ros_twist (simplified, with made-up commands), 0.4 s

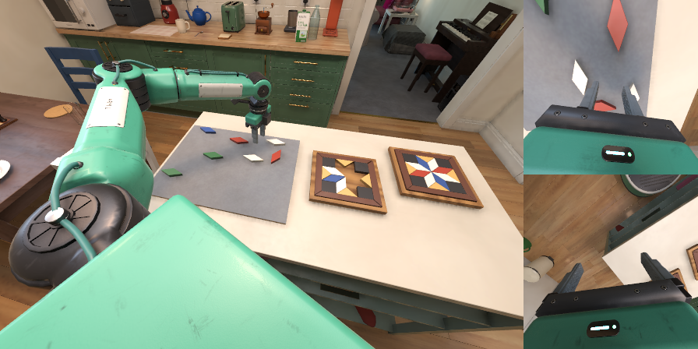R 458 -460 309, 0 0 -100, 0 100 0, 110. L 613 444 74, 0 0 -100, 99 11 0, 44. Base. Head 38 49. Camera 116 47 579, 51 40 -76, 61 -79 0

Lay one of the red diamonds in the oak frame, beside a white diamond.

right_twist: {linear: {x: 0.000, y: 0.001, z: 0.000}, angular: {x: 0.00, y: 0.00, z: 0.00}}
right_gripper: {position: 0.110}
left_twist: {linear: {x: -0.035, y: 0.191, z: -0.022}, angular: {x: 0.00, y: -0.01, z: -0.22}}
left_gripper: {position: 0.044}
cmd_vel: {linear: {x: 0.000, y: 0.000}, angular: {z: 0.000}}
head: {pan: 0.00, tilt: 0.00}
